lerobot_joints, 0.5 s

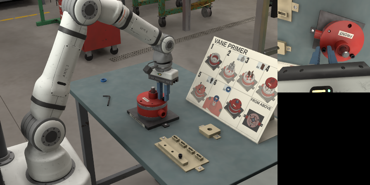R joints -9 22 105 0 54 167, 556 80 951, -1 -1 -100, -39 92 0, 19. Torso joints 439. Camera -119 -1048 1632, 40 80 -45, 88 -47 -4
{"j1.pos": -9.3, "j2.pos": 22.1, "j3.pos": 104.8, "j4.pos": -0.4, "j5.pos": 53.7, "j6.pos": 166.6, "grip.pos": 18, "t1.pos": 439.2}

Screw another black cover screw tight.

{"j1.pos": -9.3, "j2.pos": 21.3, "j3.pos": 104.8, "j4.pos": -0.5, "j5.pos": 53.8, "j6.pos": 143.4, "grip.pos": 18, "t1.pos": 439.3}
